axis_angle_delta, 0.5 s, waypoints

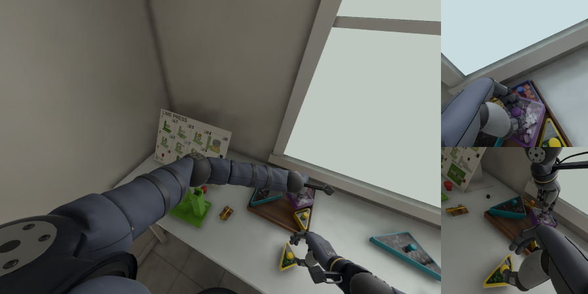R 363 -136 978, -4 31 -95, 97 25 4, 34, tips 15 22 124, 23 71 125, 6 72 125, -10 40 66, -22 39 59. L 598 -141 970, 1 -29 -96, -99 10 -4, 12, tips 15 -32 124, 24 -58 126, 6 -59 125, -10 -43 56, -22 -42 51. Base. Camera 126 31 1596, 66 28 -70, 39 -92 0

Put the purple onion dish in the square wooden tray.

right position: 0.0 0.0 0.0; gripper: 3.4; thumb: 0.0 0.0 0.0; index: 0.0 0.0 0.0; middle: 0.0 0.0 0.0; ring: 0.0 0.0 -0.1; little: 0.0 0.0 -0.1
left position: 0.0 0.0 -3.7; gripper: 0.0; thumb: 0.2 -1.8 -0.6; index: -0.2 1.0 -0.4; middle: 0.0 0.9 -0.4; ring: 0.0 0.1 0.0; little: 0.0 0.0 0.0
base: 0.0 0.0 0.0
